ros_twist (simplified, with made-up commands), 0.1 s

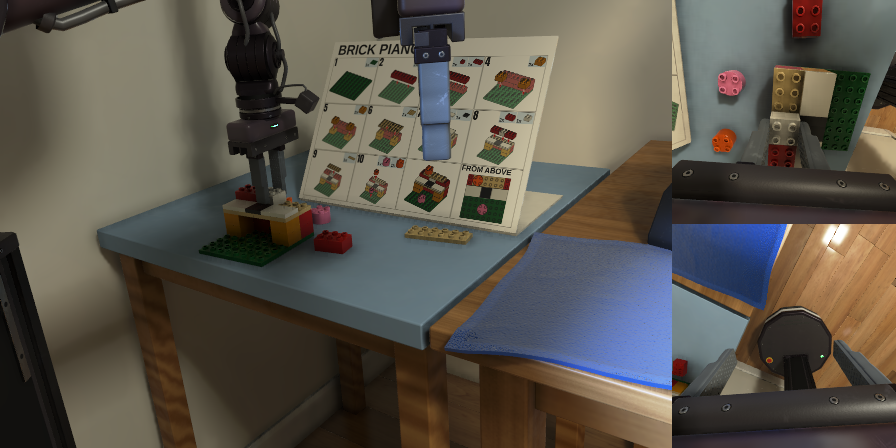R 373 45 1008, 0 0 -100, 0 -100 0, 110. L 126 449 832, 0 0 -100, -48 -88 0, 30. Base. Camera 360 -494 1129, -13 93 -35, 99 11 -9

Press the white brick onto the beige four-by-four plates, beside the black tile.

right_twist: {linear: {x: -0.001, y: -0.004, z: 0.001}, angular: {x: 0.00, y: 0.00, z: 0.00}}
right_gripper: {position: 0.110}
left_twist: {linear: {x: 0.000, y: 0.000, z: 0.000}, angular: {x: 0.00, y: 0.00, z: 0.00}}
left_gripper: {position: 0.043}
cmd_vel: {linear: {x: 0.000, y: 0.000}, angular: {z: 0.00}}
